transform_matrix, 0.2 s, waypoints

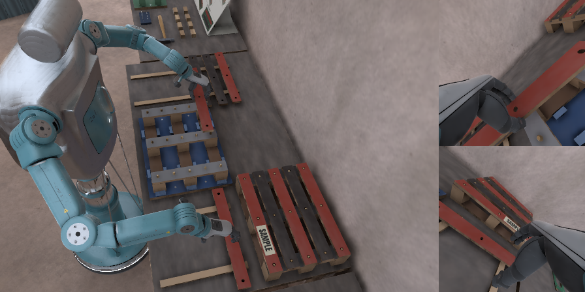R 580 -360 147, 0 0 -100, 98 20 0, 82, tips 15 -2 125, 21 95 126, 4 95 126. L 459 302 153, 0 1 -100, -96 -27 0, 40, tips 15 -17 125, 21 -72 126, 4 -72 125. Base. Camera 557 -851 1245, 0 63 -78, 100 6 5
right matrix: -0.197 0.980 0.000 0.580 0.980 0.197 0.000 -0.360 0.000 0.000 -1.000 0.147; gripper: 0.082; thumb: 0.015 -0.002 0.125; index: 0.021 0.095 0.126; middle: 0.004 0.095 0.126
left matrix: 0.268 -0.963 -0.004 0.459 -0.963 -0.268 0.007 0.302 -0.008 0.002 -1.000 0.153; gripper: 0.040; thumb: 0.015 -0.017 0.125; index: 0.021 -0.072 0.126; middle: 0.004 -0.072 0.125
base: 0.000 0.000 0.000

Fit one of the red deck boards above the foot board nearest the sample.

right matrix: -0.197 0.980 0.000 0.580 0.980 0.197 0.001 -0.360 0.001 0.001 -1.000 0.147
left matrix: 0.275 -0.961 0.000 0.481 -0.961 -0.275 0.003 0.248 -0.003 -0.001 -1.000 0.154; gripper: 0.025; thumb: 0.016 -0.035 0.122; index: 0.021 -0.062 0.124; middle: 0.004 -0.066 0.123
